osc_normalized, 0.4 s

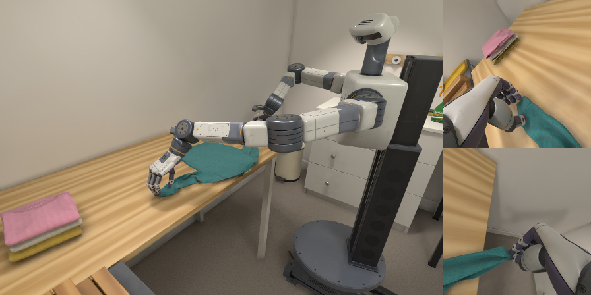R 511 -156 803, 0 0 -100, 71 -70 0, 0, tips 13 39 125, 22 50 126, 3 49 126, -12 47 121, -27 49 109. L 692 526 814, 0 0 -100, -61 -79 0, 31, tips 15 -24 124, 21 -70 126, 4 -70 125, -12 -71 122, -27 -73 109. Base. Camera 232 1142 1315, 33 -85 -42, -93 -36 1

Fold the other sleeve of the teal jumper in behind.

[0.000, 0.000, 0.000, 0.000, 0.000, 0.000, 0.99, 0.000, 0.000, 0.000, 0.000, 0.000, 0.000, 0.000, 0.000, 0.000, 0.000, 0.000, 0.000, 0.000, 0.000, 0.000, -0.001, 0.002, -0.127, 0.000, 0.000, 0.000, 0.34, 0.000, 0.000, 0.000, 0.000, 0.000, 0.000, 0.000, 0.000, 0.000, 0.000, 0.000, 0.000, 0.000, 0.000, 0.000, 0.000, 0.000, 0.000]
